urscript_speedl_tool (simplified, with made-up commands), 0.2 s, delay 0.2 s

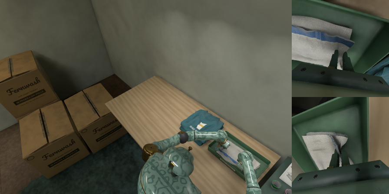R 542 1390 628, 19 97 14, -78 24 -57, 8. L 455 1395 813, 26 96 13, -58 5 81, 15. Base. Camera 1428, -10 67 74, 99 14 0

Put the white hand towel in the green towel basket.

right: speedl(in_tool([0.000, -0.007, -0.013, -0.16, -0.02, 0.00]), a=5)
right: rq_move(140)
left: speedl(in_tool([-0.003, 0.013, -0.009, -0.13, -0.01, 0.00]), a=5)
left: rq_move(140)
set_base([0.000, 0.000, 0.00])
